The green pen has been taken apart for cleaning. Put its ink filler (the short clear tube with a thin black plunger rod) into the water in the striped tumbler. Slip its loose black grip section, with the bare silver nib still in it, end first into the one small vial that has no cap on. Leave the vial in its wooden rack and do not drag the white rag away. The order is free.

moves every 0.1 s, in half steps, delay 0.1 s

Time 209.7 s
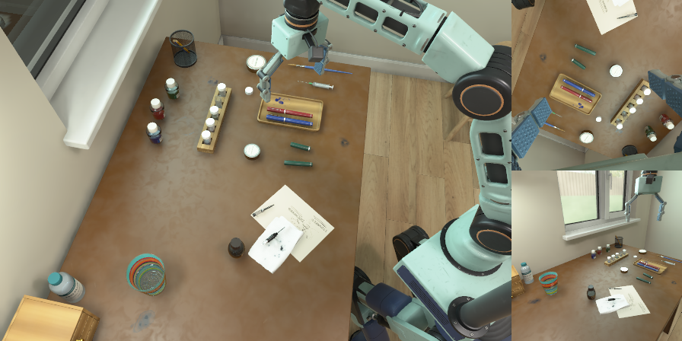C559 R523677411501600500417501444138e595623364

hold
R499502497500502500500
R496508494502506501492
R494516490504512502500
R492522485505516503484
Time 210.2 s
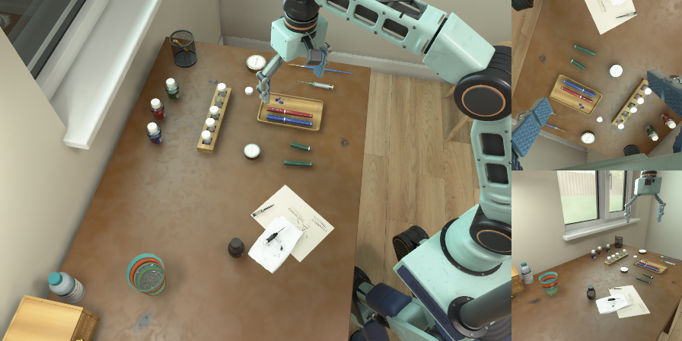C559 R522679410500600501415501448130e596622363

R488530478507522504500
R484538474509530505486
R481542470509534505500
R482546469509534505486
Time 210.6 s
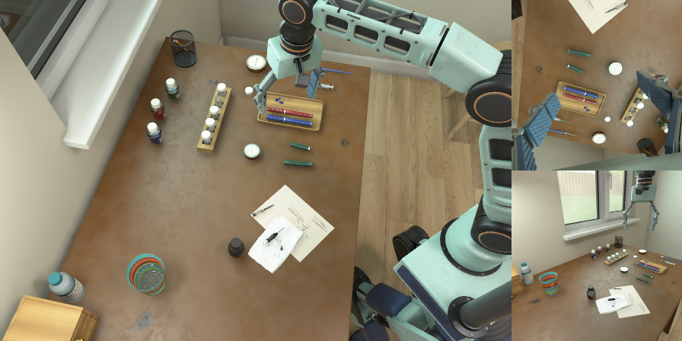C559 R519687405499600508405501467111e598620357

R482546469512534504500
R482546469512534504485
R482544469510532503500
R483546467511534501486
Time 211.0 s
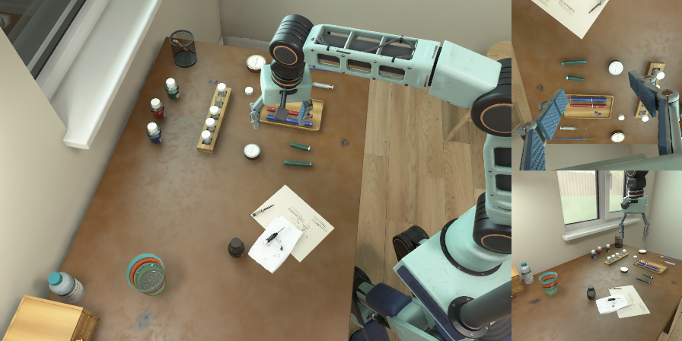C559 R515698398499599516400501493090e597619352

R482544469511534501500
R482546469510534498486
R484546470510534498500
R482548469510534498486
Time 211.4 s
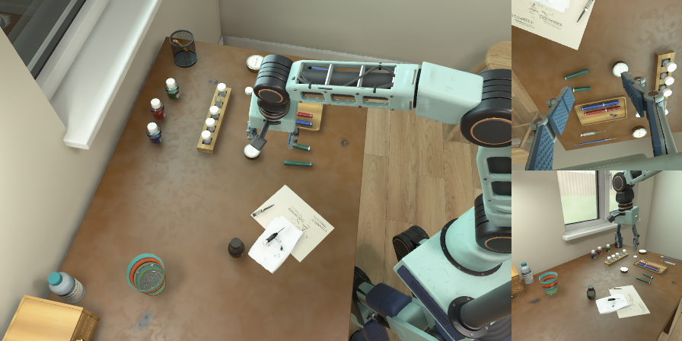C559 R511708391505597524402501520071e590622348

R484544470510534498500
R483544467511534496486
R482546469511534496500
R482546469509534496486
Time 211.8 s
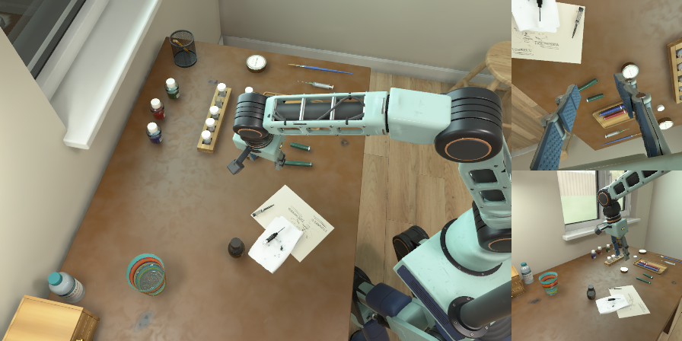C559 R507718384515594530410500544051e580628344

R484546470510534494500
R482546469510534494486
R483546467508534493500
R484544470506534492486
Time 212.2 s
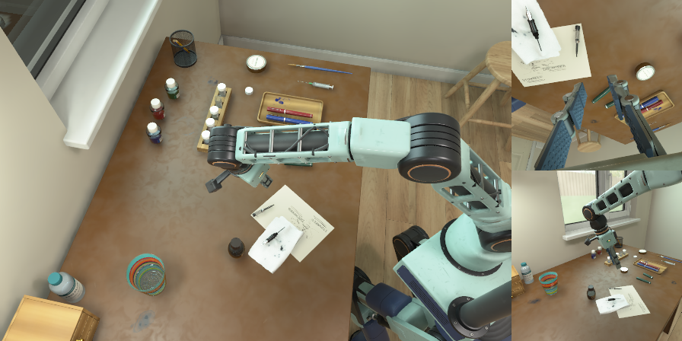C559 R504728377527591531425500566031e568638340

R483546467506534492500
R484546470508532493491
R488548471505528494500
R489550477503524495500
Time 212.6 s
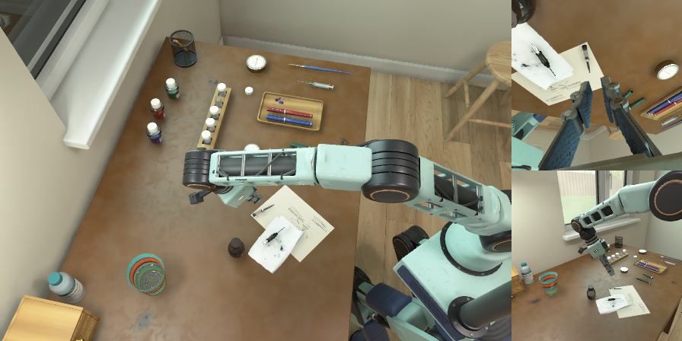C559 R500738370540588527444500583016e557653338

R491542487502516496500
R496530496501506498500
R498516499500502500500
R500506500
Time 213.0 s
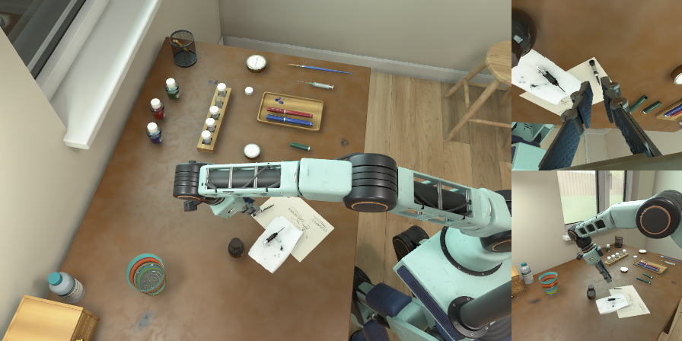C559 R499745368544586525450500587016e553660338

hold
R500500500
hold
R502506501
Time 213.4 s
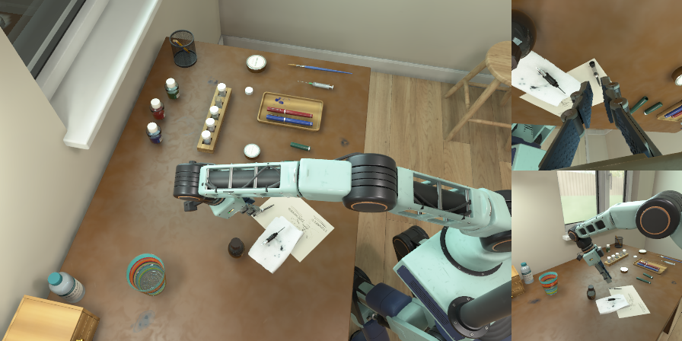C559 R499745368544587525450500587016e553660339

R505512503
R511524505
R516536508
R514540507
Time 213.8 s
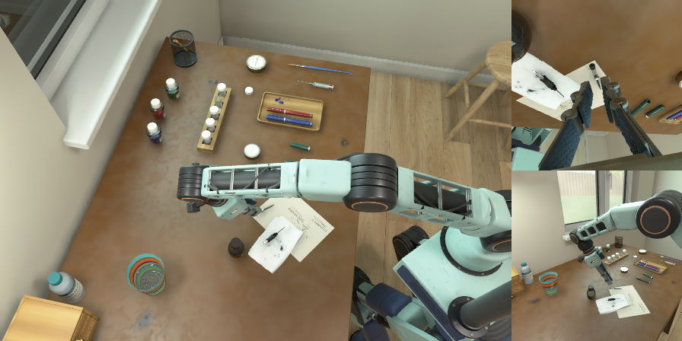C559 R502751369544586525450500587016e553660339

R509534505
R504526502
R502520501
R500512500
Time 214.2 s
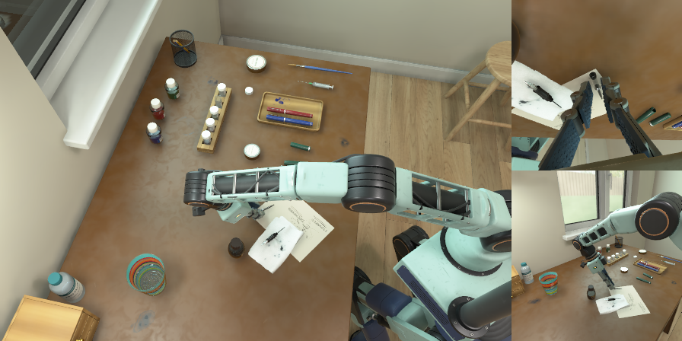C559 R503757370544586525450500587016e552661339

hold
hold
R500498500499498502490
hold
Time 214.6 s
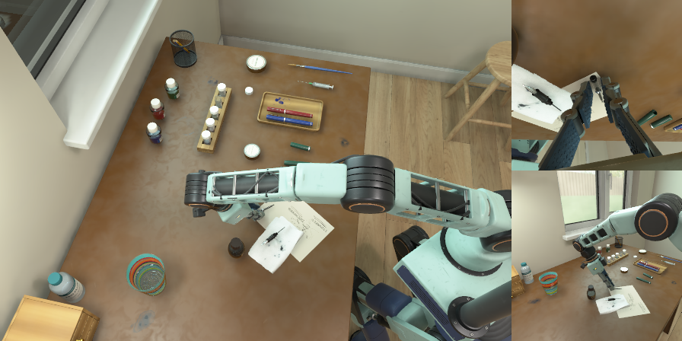C559 R503757370543587525450500587015e552661339

R500500500500500500500
hold
hold
R500500500500500500497
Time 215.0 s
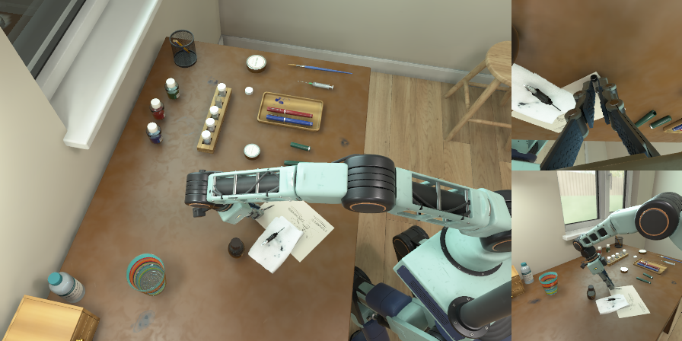C559 R503757370543587525450500587009e552661339

hold
hold
hold
hold
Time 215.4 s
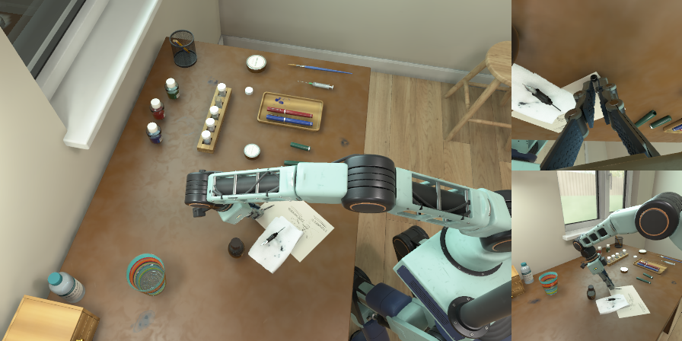C559 R503757370543587525450500586008e552661339

hold
hold
hold
hold
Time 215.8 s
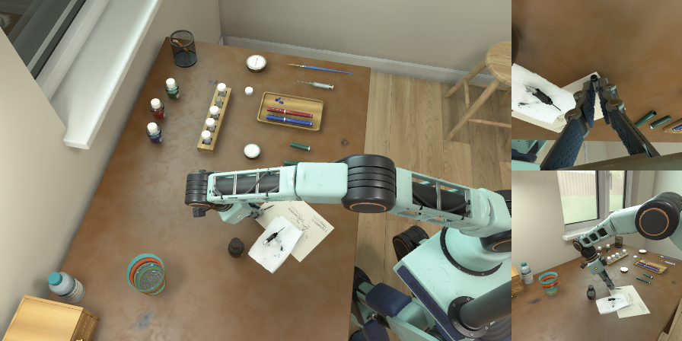C559 R503757370543587525450500586008e552661339

hold
R500492500
R500478500
R500458500
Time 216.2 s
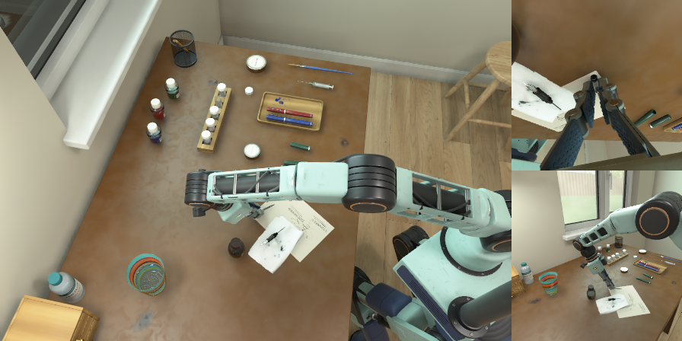C559 R503755370543587525450500586008e553660338

R500444500
R497432496499500502500
R488432489497500505500
R466438474494500513500
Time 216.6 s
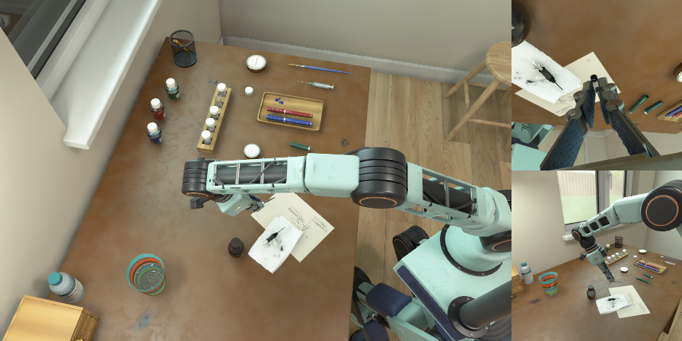C559 R502741368541588524450500586008e556653338

R445450459487500521500
R430460449484500528500
R426470447482500531500
R422472441481500533500
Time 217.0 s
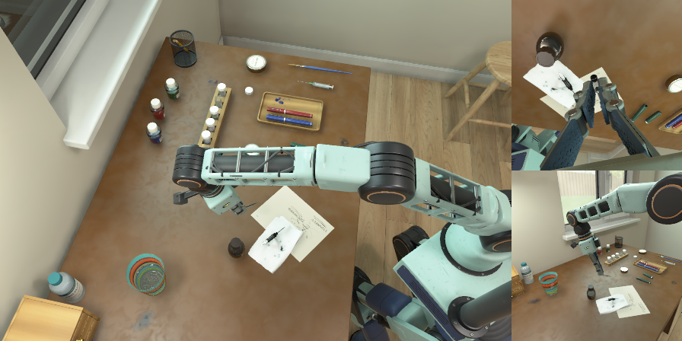C559 R488732358523596514450500586008e558651339

R422472441481500533500
R424472442481500533500
R421472443481500533500
R423472443481500533500
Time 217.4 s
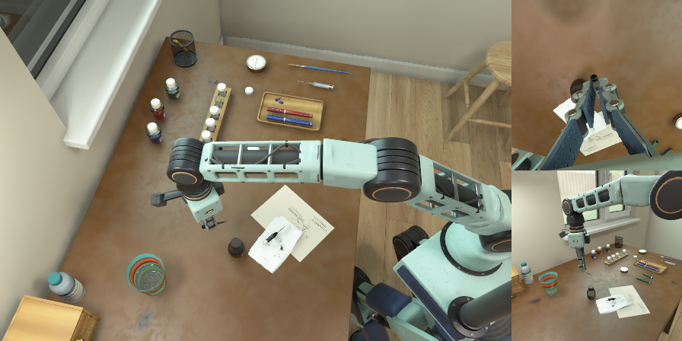C559 R471725345499600500450500586008e559649339

R421472443481500533500
R421470443481500533500
R423472443481500533500
R423472443481500533500
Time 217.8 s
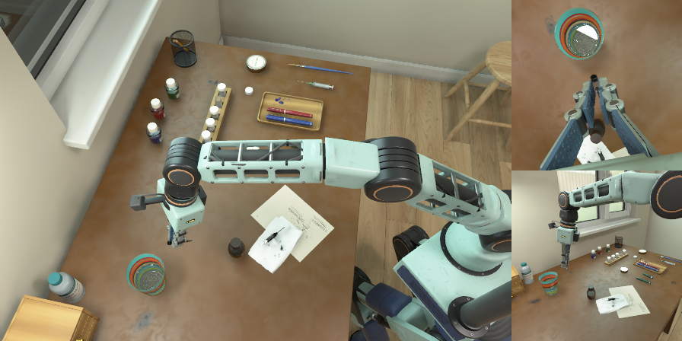C559 R454719332476596486449500586008e559649339

R426474447482500531500
R434488453484500528500
R448500465487502522500
R469512478492502516500
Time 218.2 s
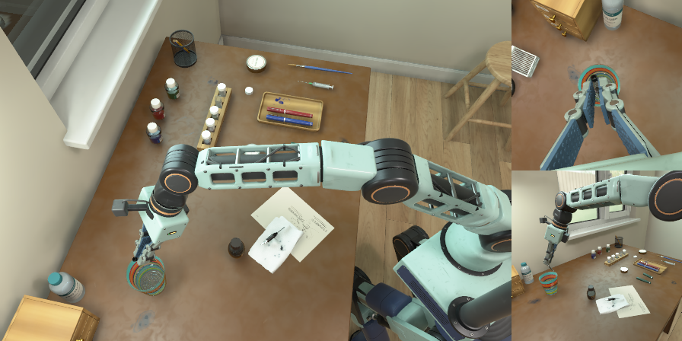C559 R440716321457587475450501586008e558651339

R488518492
R497512496
hold
hold
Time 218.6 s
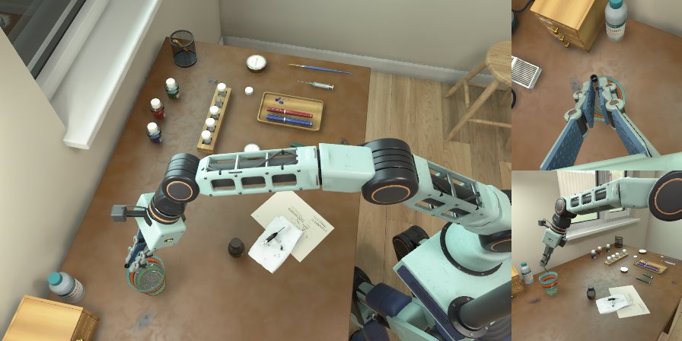C559 R438718320454585474450500587008e558651339

hold
R500510500
R499520502500498500500
R501534503
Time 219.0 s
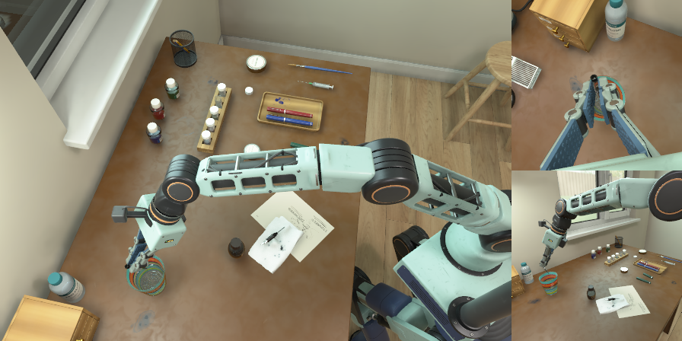C559 R438720320455585474449500586008e558651340

R501544503499500502500
R501546503499500502500
R501544503
R500542500
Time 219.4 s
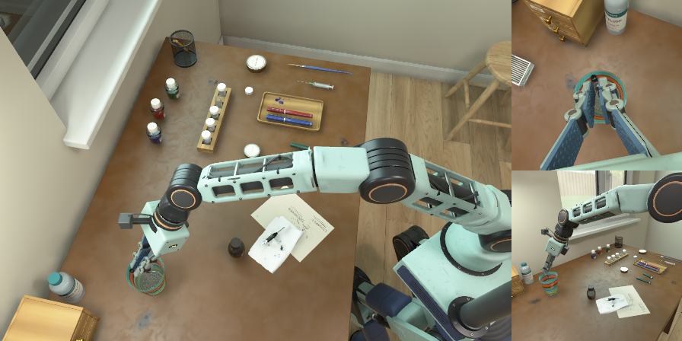C559 R438730321454585473449500586008e557653341

R500540500
R500540500
R500540500
R500532500
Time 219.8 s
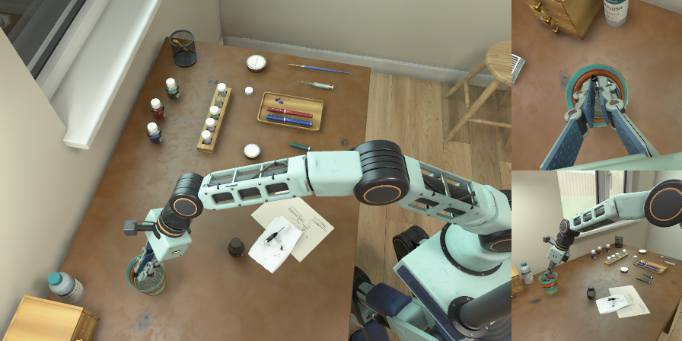C559 R438739320454585473449500586008e555655341

R500520500
R500510500
hold
hold
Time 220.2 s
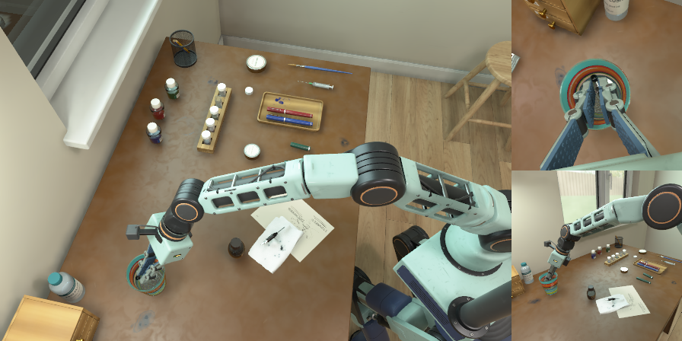C559 R438742320454585473449500586008e555656341

hold
R500500500500500500510
hold
hold
hold
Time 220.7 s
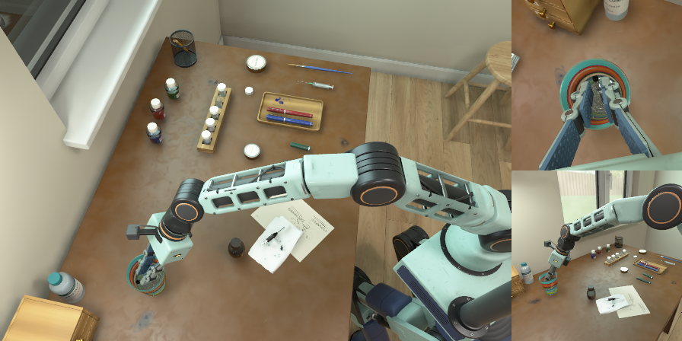C559 R438742320454585473449500586019e555656341

hold
hold
R502490501
R504480502
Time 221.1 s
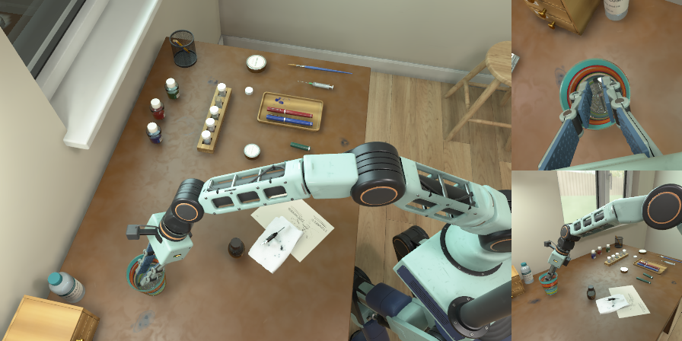C559 R438741320454585473449500586019e555656341

R509462505
R514450507500500500503
R530444515500498500500
R549452523498496499509
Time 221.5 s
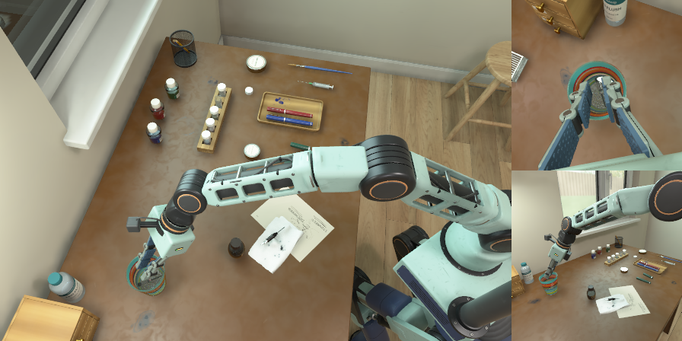C559 R442731322454585473449500586022e560649342

R570472531497494501500
R585494536499492502507
R593504538499492502500
R595506539498492499507e564450546
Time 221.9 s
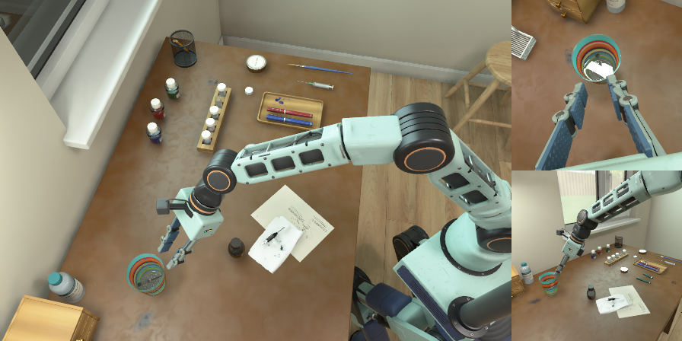C559 R459728330454583469445500583034e573634350

R594506541498492499500
R592506540500492500507
R593506538500490500500
R588510535498490499504
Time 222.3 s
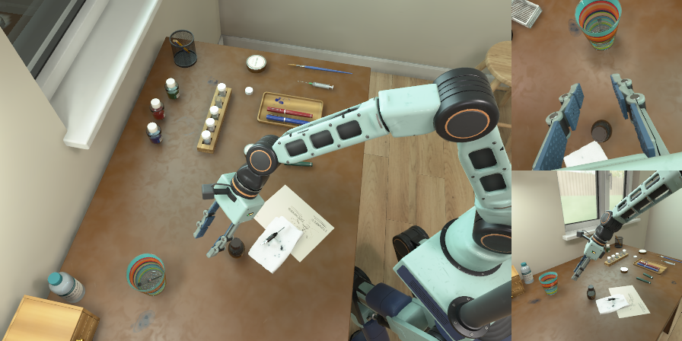C559 R480729338454582466440499580047e587625358

R571518532498494499500
R554522523498496499500
R529524513498496499500
R511520505
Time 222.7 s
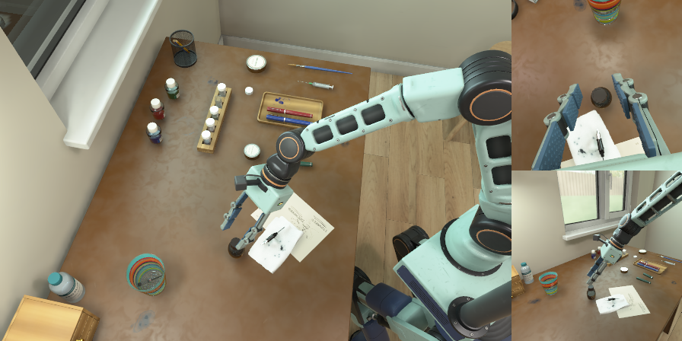C559 R492733344455582464437500578050e594623363

R500512500
hold
hold
hold
R498508499
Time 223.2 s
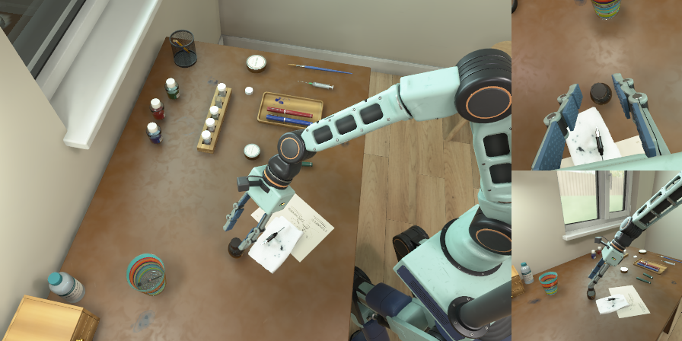C559 R492735344456582463437500577050e593623363

R499520497
R497534496501500498500
R497542496
R498538499
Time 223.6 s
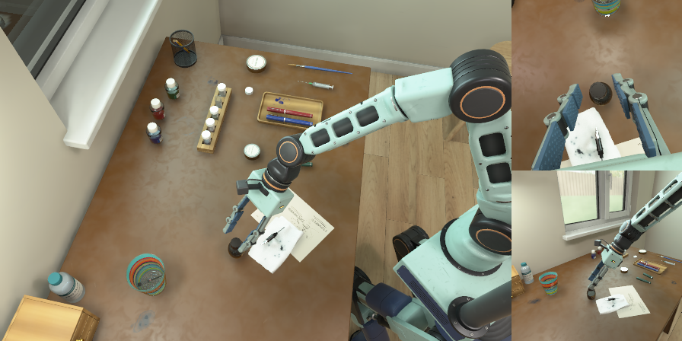C559 R492740343456582464437500577050e590626365

R500526500
R500510500
hold
hold
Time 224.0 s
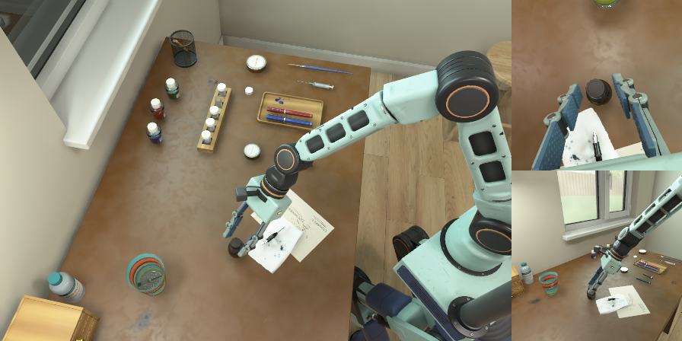C559 R492745343456582464437500577050e588628367

R500500500500500500469
R500502500
hold
hold
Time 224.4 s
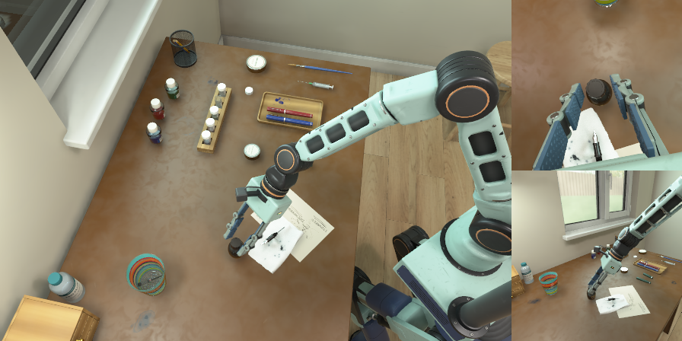C559 R492745343456582464436500577032e588628367

hold
hold
hold
hold
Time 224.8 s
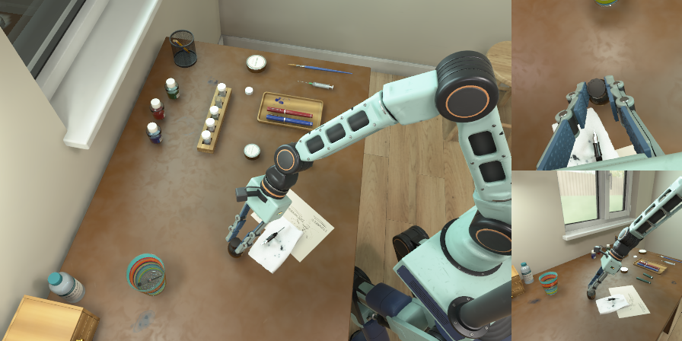C559 R492745343456582463436500577027e588628367

R500490500
R504478500
R522470496
R544466493
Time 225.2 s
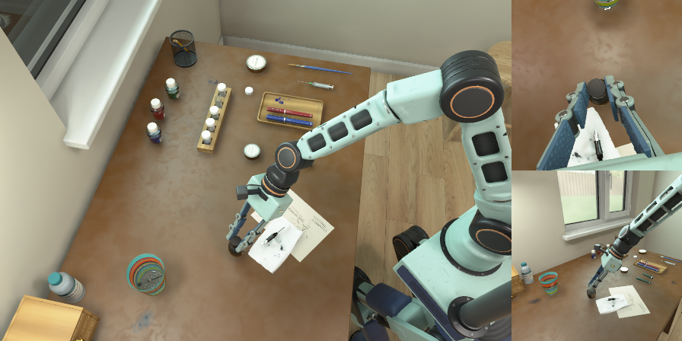C559 R494741343456582464437500577027e591625365

R565478490
R581492485
R583502486
R576506487
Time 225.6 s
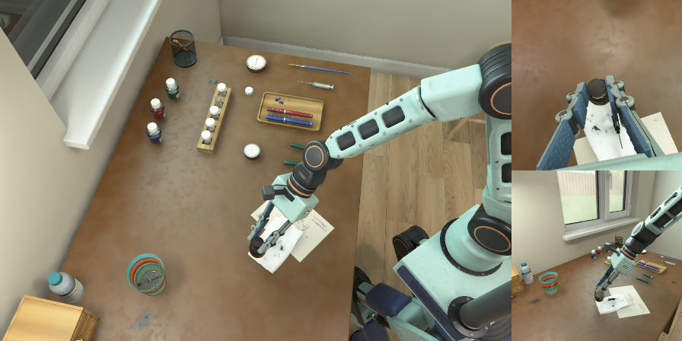C559 R511738340455582464437500578027e604618361

R552518490
R528528494501500498500
R510530498
R503522499
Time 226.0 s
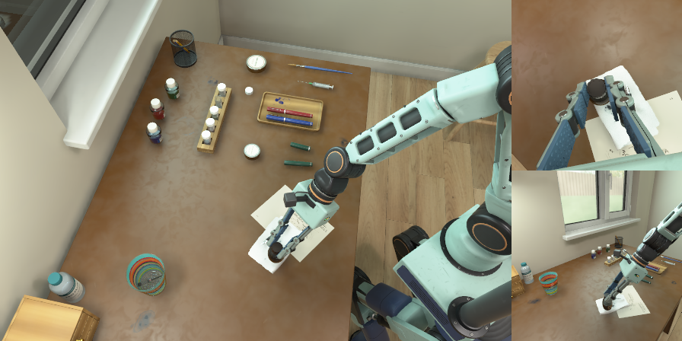C559 R518743339456582464437500578027e606618363

hold
R500502500
R500502500
hold
